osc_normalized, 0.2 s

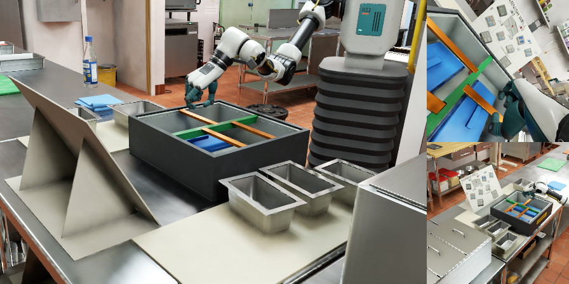R 593 -447 1040, -10 -20 -97, 88 -47 1, 17, tips 17 24 107, 17 70 107, 7 44 71, -10 41 64, -21 39 57. Base. Camera 1735 -13 1395, -89 -30 -35, -33 94 4

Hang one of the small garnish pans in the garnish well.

[-0.006, -0.001, 0.035, 0.000, 0.000, 0.000, 0.65, 0.000, 0.000, 0.000, 0.000, 0.000, 0.000, 0.000, 0.000, 0.000, 0.000, 0.000, 0.000, -0.002, 0.001, 0.006, 0.000, 0.000, 0.000]
